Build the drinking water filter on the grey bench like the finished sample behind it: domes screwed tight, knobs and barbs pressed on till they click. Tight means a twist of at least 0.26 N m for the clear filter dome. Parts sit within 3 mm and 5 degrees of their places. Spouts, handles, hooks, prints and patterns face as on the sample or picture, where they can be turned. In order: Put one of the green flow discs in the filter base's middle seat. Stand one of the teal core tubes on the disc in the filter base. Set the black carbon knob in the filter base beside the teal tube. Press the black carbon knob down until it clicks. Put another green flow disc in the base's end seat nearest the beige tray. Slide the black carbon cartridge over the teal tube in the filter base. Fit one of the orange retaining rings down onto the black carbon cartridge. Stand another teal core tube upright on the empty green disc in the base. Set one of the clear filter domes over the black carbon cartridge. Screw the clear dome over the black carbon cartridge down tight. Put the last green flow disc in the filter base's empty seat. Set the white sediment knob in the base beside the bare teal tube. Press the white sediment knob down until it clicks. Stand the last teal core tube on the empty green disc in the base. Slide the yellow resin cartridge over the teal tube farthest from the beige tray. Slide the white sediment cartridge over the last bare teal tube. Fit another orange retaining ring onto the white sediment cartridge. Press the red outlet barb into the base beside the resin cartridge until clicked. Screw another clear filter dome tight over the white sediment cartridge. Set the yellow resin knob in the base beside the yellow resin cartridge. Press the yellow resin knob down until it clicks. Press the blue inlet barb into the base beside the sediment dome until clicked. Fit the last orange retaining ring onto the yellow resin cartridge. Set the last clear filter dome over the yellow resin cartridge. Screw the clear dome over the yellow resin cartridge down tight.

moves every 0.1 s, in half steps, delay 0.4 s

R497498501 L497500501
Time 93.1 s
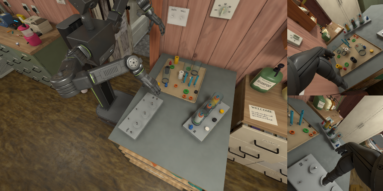C555 R507645365500600500592500460081t513490603i518589604m503590605r489590602l476588586e417601341 L518620470500600500408500540081t513510603i518411604m503410605r489410602l476412586e472571551

hold
Li501500500r500509501l500502501
Lm501500500r500536496l502520506
Li502500500m502500500r502554473l505545497
L499498502r502544457l506551473
Lr502520462l503532461
Ll502510471
Ll500500486
Lr500499496
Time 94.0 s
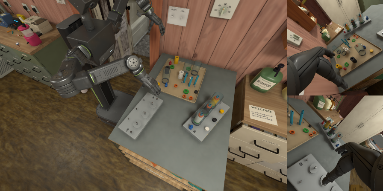C555 R507645365500600500592500460081t513490603i518589604m503590605r489590602l476588586e417601341 L518620470500600500408500540081t513510603i519411604m504410605r489447596l478435591e472570551

R499494502 L497494501r500500498l500500498
R499482502e502484501 L497482501r500500498l500500499e501484498
R499466502e502468501 L497466501r500500499e501466498
R497446501e502452501 L497446501e501450498
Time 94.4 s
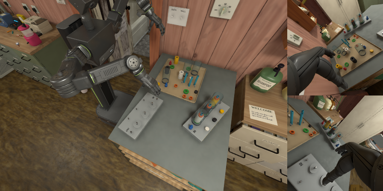C555 R507645365500600500592500460081t513490603i518589604m503590605r489590602l476588586e417601341 L519620470500600500408500540081t513511603i520411604m505410605r491467559l482467553e472571551

R497436501e502444501 L496436502e499444497
R497436501e502444501 L496436502e501444498
R497440501e502444501 L497440501e501444498
R497442501e502444501 L499442502e501444498
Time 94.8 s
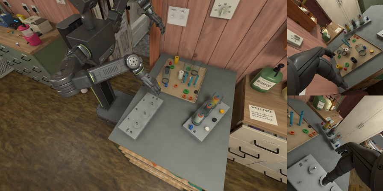C555 R507643365500600500592500460081t513490603i518589604m503590605r489590602l476588586e417599341 L519618470500600500408500540081t513511603i520411604m505410605r491467556l482467551e472569551

R499444502e502444501 L500444500e501444498
R499444502e502446501 L499444502e501444498
R497446501e503446499 L497446501e503444499
R497454501e503448499 L497454501e506444499
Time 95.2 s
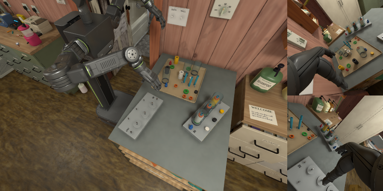C555 R507633365500600500592500460081t513490603i518589604m503590605r489590602l476588586e417590341 L518608470500600500408500540081t513511603i520411604m505410605r491466556l482467551e471560551

R497470501e503462499 L497470501e506458499
hold
hold
hold
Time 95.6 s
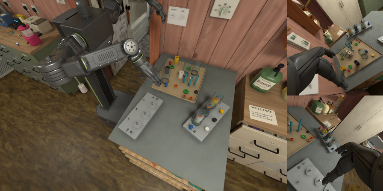C555 R507624365500600500592500460081t513490603i518589604m503590605r489590602l476588586e417582341 L519599470500600500408500540081t513511603i520411604m505410605r491466556l482467551e471551551

hold
hold
B501499499
B505493494
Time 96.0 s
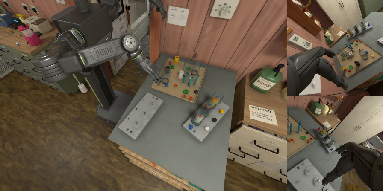C555 R507621365500600500592500460081t513490603i518589604m503590605r489590602l476588586e417577341 L519596470500600500408500540081t513511603i520411604m505410605r491466556l482467551e472546551

B513483485
B521472475
B527462467
B532454460
B536449455
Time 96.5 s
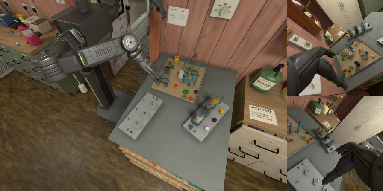C555 R506620364500600500591500459081t513490603i518589604m503590605r489590602l476588586e416577339 L519595469500600500409500541081t513511603i520411604m505410605r491466556l482467551e473546550

B538447453
B538447454
B536449456
B532454459
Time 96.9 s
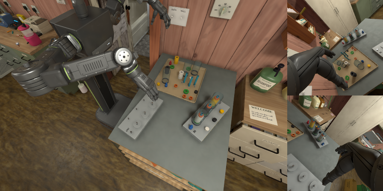C555 R501621337500600500587500451081t513490603i518589604m503590605r489590602l476588586e408577321 L522596440500600500413500549081t513511603i520411604m505410605r491466556l482467551e483545525

B527461465
B521470474
B514481483
hold
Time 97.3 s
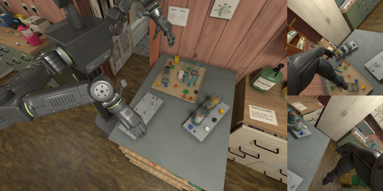C555 R487621298500600500580500440081t513490603i518589604m503590605r489590602l476588586e394577295 L522596397500600500420500560081t513511603i520411604m505410605r491466556l482467551e495546488

hold
hold
hold
hold
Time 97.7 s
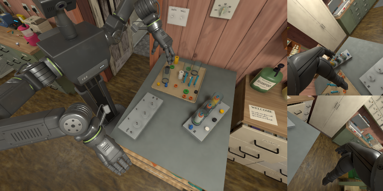C555 R475621274500600501575500434081t513490603i518589604m503590605r489590602l476588586e383577280 L518595371500600501425500566081t513511603i520411604m505410605r491466556l482467551e499546464

hold
hold
hold
hold
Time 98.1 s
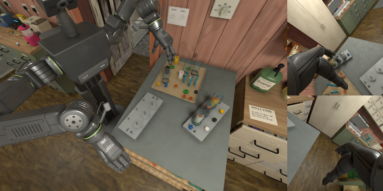C555 R476620277500600500575500434081t513490603i518589604m503590605r489590602l476588586e383577280 L519595373500600500425500566081t513511603i520411604m505410605r491466556l482467551e500546464

L499498506
hold
hold
hold
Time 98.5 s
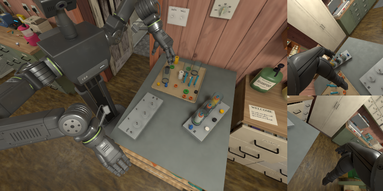C555 R476621275500600500575500434081t513490603i518589604m503590605r489590602l476588586e383577280 L519595371500600500425500566081t513511603i520411604m505410605r491466556l482467551e500546463

L504498505498498499500
L518494516497494498500
L541488532495490497500e496512526
L567484551491482495500e491520541
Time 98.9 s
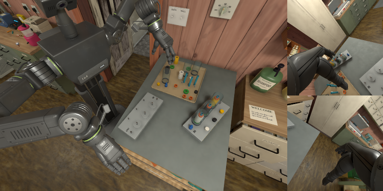C555 R476621275500600500575500434081t513490603i518589604m503590605r489590602l476588586e383577280 L519595372500600500425500566081t513511603i520411604m505410605r491466556l482467551e500546463

L590484572487476494500e486530557
L608488592485470493500e488546570
L621496612483468494500e488560577
L626514627483466497500e490576581
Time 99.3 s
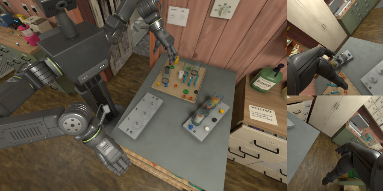C555 R476621275500600500575500434081t513490603i518589604m503590605r489590602l476588586e383577280 L522595373501600499424501564081t513511603i520411604m505410605r491466556l482467551e500547465

L627536634484466500500e495590577
L620564630487470502500
L609590616490474505500e513614555
L595616594493482507500e520618540
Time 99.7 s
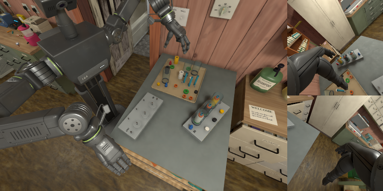C555 R476621275500600500575500434081t513490603i518589604m503590605r489590602l476588586e383577280 L538593386504600491415508552081t513511603i520411604m505410605r491466556l482467551e498554476

L579634563498490508500e533622518
L562646529502498508500e543620498
L547646496507506507500e551610482
L533640469513512506500e556596466
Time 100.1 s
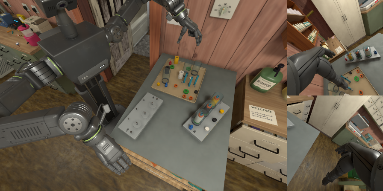C555 R476620276500600500575500434081t513490603i518589604m503590605r489590602l476588586e383577280 L558601406505598483408511536081t513511603i520411604m505410605r491466556l482467551e497570488

L521626450517518503500
L512608442519522500500e555568449
Re502496501 L506590440518522497500e549550448
L504570444518520494500e544532452
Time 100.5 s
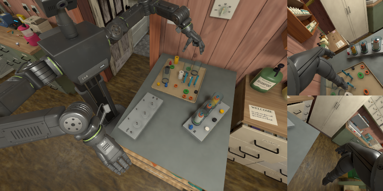C555 R476620276500600500575500434081t513490603i518589604m503590605r489590602l476588586e383577280 L570623414500598482406506533081t513511603i520411604m505410605r491466556l482467551e503588490

L501550452516518493500e536518456
L500534462513514494500
L499520476509510496500
L498510487
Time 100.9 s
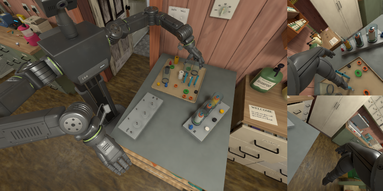C555 R476620275500600500575500434081t513490603i518589604m503590605r489590602l476588586e383576280 L573642406497600491410501544081t513511603i520411604m505410605r491466556l482467551e511600483

hold
hold
hold
hold
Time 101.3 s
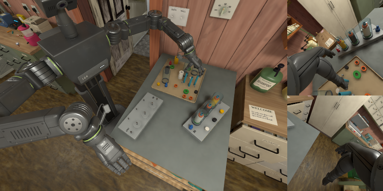C555 R476620275500600500575500434081t513490603i518589604m503590605r489590602l476588586e383576280 L574649399499600499414500551081t513511603i520411604m505410605r491466556l482467551e516602477

hold
L496496500
L494496501
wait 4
R466498502 L497502501501504498500t500495501i500508501m500505500
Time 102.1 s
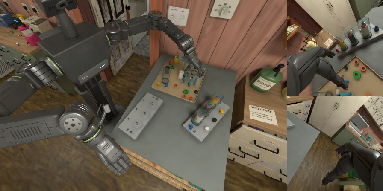C555 R476620275500600500575500434081t513490603i518589604m503590605r489590602l476588586e383576280 L574650399499600500415500552081t513511603i520411604m505410605r491466556l482467551e516603477

R434498504 L497512501501506498500t500490501i500513501m500511500
R394498505 L497548501500510500500t500489501i500512501m500512500
R366498507 L496588500500514500500t500494500i500504500m500506500
R352498508 L496620500500516500500t500495500i500502500m500505500
R347500509 L497634501500516500500t500495500i500502500l501500499
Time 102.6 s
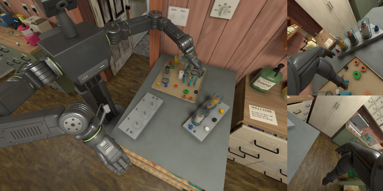C555 R475621276500600500575500434081t513490603i518589604m503590605r489590602l476588586e382576280 L574650399500600500415500552081t513509604i520413605m505412605r491466556l482467551e516603477

R348500510 L497636501498516499500t501481500i500509500m500510499r500500498l501500498
R348500510 L498630503498516499500t500496500i500501500m500502500r500500499l501500500
R354500512 L496606502t500503500m500499500
R362500511 L498580503501508498500r500500501l500500501
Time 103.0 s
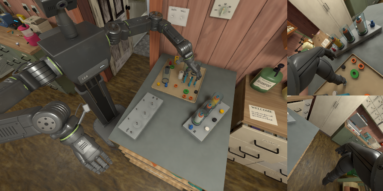C555 R457620276500600500575500434081t513490603i518589604m503590605r489590602l476588586e363582281 L574661399500600500419499558063t513499604i520424606m505422605r491466556l482467551e516605476

R365500509e398572583 L499550502
R364500508e399556600 Le505508489
R373500509e407536605 L497512501
R392498509e425522595
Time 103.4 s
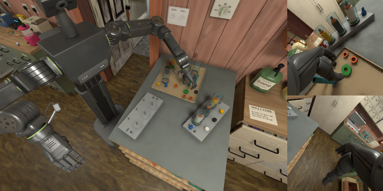C555 R433620278501600500575499434081t513490603i518589604m503590605r489590602l476588586e341594290 L574682399499600500424500565051t513491605i520427606m505427605r492466555l482467550e518611473

R423498507e454510568
R458498503e474500538 L500498500
Re488498516
hold
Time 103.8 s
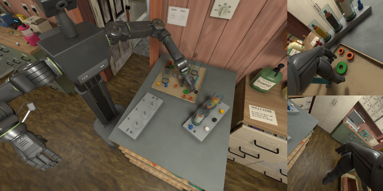C555 R412621279501600500575499434081t513490603i518589604m503590605r489590602l476588586e324604305 L574689399500600500425500566057t513496605i520426606m505426605r492467556l482467550e518613471

hold
hold
hold
hold
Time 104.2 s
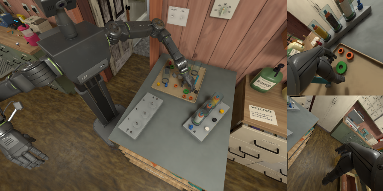C555 R403620279500600500575500434081t513490603i518589604m503590605r489590602l476588586e318605313 L574689399500600500425500566057t513496605i520426606m505426605r492467556l482467550e518613471

hold
R496498502
hold
hold
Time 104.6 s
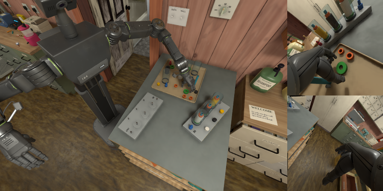C555 R403620279500600500575500434081t513490603i518589604m503590605r489590602l476588586e318605314 L574689399500600500425500566057t513496605i520426606m505426605r492467556l482467550e518613471

hold
hold
Lm500501500
L500502500t500499500
L501506498t500487500i500506500m500507500r500500499l500500499
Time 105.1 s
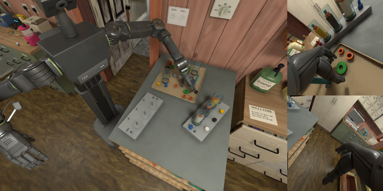C555 R402620280500600500575500434081t513490603i518589604m503590605r489590602l476588586e318605314 L574689399500600500425500566057t513496605i520426606m505426605r492467556l482467550e518613471

L501510498t500498500i500502500m500502500r500499500l500499500
L501512498t500490500i500505500m500506500r500500499l500500499
L498514499t500504500i500499500m500498500r500500501l500500501
L498514499
L499514502m500497500
L499514502
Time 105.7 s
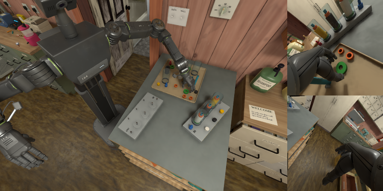C555 R402620280500600500575500434081t513490603i518589604m503590605r489590602l476588586e318605314 L574690398500600500425500566047t513489605i520429606m505430605r492466555l482467550e519614470

L499514502r500500499l501500500
L497514501
L497512501
hold
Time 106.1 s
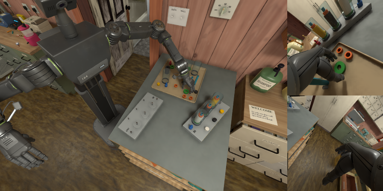C555 R402620280500600500575500434081t513490603i518589604m503590605r489590602l476588586e318605314 L574692398500600500425500566051t513492605i520429606m505428605r492466556l482467551e519615469

hold
L499498502t500500499
hold
hold
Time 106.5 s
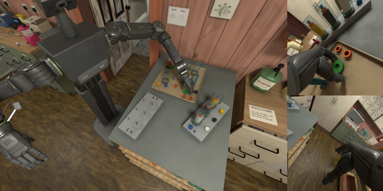C555 R402620280500600500575500434081t513490603i518589604m503590605r489590602l476588586e318605314 L574695398500600500425500566052t513493605i520429606m505428605r492466555l482467550e519616468

hold
hold
hold
L500498500t500494501i500504500m500505500
hold
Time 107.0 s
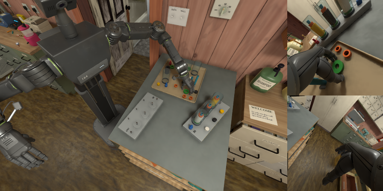C555 R402620280500600500575500434081t513490603i518589604m503590605r489590602l476588586e318605314 L574695398500600500425500566052t513493604i520429606m505428605r492466555l482467550e519616468

L498498499t500494500i500504500m500505500
Lt500496500i500505500m500505500
Lt500496500i500505500m500505500
Lt500496500i500505500m500505500
Lt500496500i500506500m500505500
Lt500501500i500503500m501500500
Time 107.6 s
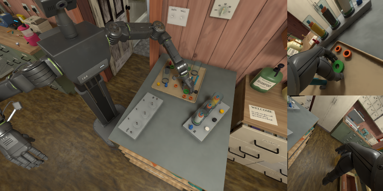C555 R402620280500600500575500434081t513490603i518589604m503590605r489590602l476588586e318605314 L574695398500600500425500566042t513487605i520432606m505433605r492466555l482467550e519616468

Lt500495499i500502499m500501499l500500499
Lt501490498i500503499m500503499r500500498l500500498
L496484500500502500500t501486498i499505499m499505499
L493460496500506500500t501488498r500500497l501500498
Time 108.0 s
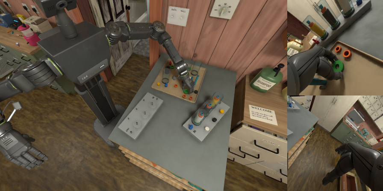C555 R402620280500600500575500434081t513490603i518589604m503590605r489590602l476588586e318605314 L574694398500600500425500566034t513485605i520437606m505438605r492466555l482467550e519616468

L474438484500512500500t501488498i499507499m500507499l501500498
L445426467500520500500m500507498r500500498
L416430449499524502500r500500498l500500498
L397442435499528502500
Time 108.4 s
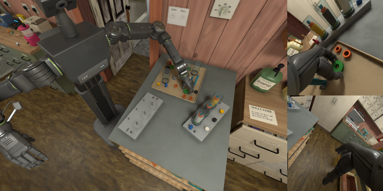C555 R402620280500600500575500434081t513490603i518589604m503590605r489590602l476588586e318605314 L574694398500600500425500566033t513483604i520438605m505438605r492466554l482467549e519616468

L387458428499530502500r500500498l500500498
L379470426500530500500
L377476425500530500500t500488498r500500498l500499498
L378478423500530500500
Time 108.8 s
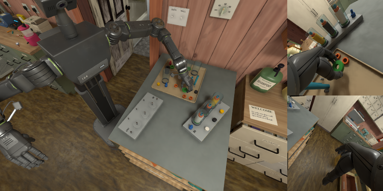C555 R402620280500600500575500434081t513490603i518589604m503590605r489590602l476588586e318605314 L567684393500600500431500573032t513483605i520438605m505438605r492467551l483467547e518612471

L380478424499530502500e518512464
L378478423499530502500
L379478426499528502500r500499499l500499499
L379478426499528502500
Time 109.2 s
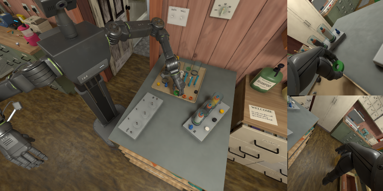C555 R402620279500600500575500434081t513490603i518589604m503590605r489590602l476588586e318605314 L549678382500600501444500583032t513483605i520438605m505439605r492467549l482467545e519612471

L379478426499528502500
L380478424499530502500
L382484425500530500500r499499500
L384492429500528500500
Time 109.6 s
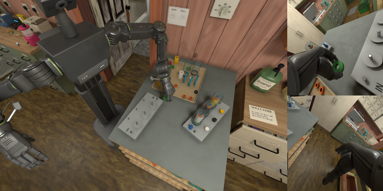C555 R402620279500600500575500434081t513490603i518589604m503590605r489590602l476588586e318605314 L530675369500600500458500591032t513484605i520438605m505439605r492466548l482466544e521615464

L403508440500524500500
L432526461499518502500e500528443
L463532480r500499499
L484526495497506501500
